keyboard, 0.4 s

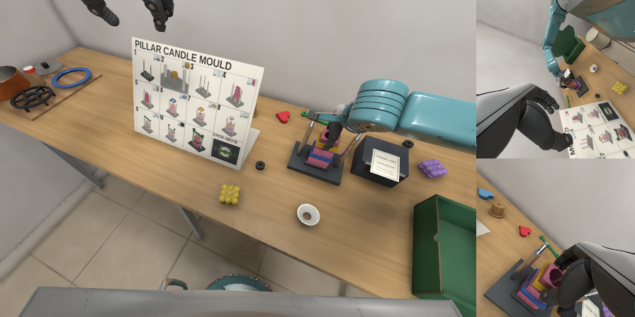R 249 397 352, -1 100 1, 41 -1 91, 44, tips 15 16 124, 21 76 125, 4 76 125. L -141 102 310, 4 89 46, -99 0 10, 54, tips 15 -12 124, 21 -81 125, 4 -82 125. Base. Head 2 54. Camera 521, 0 81 58, 100 0 0

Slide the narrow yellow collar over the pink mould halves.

R> d1 f10 x15
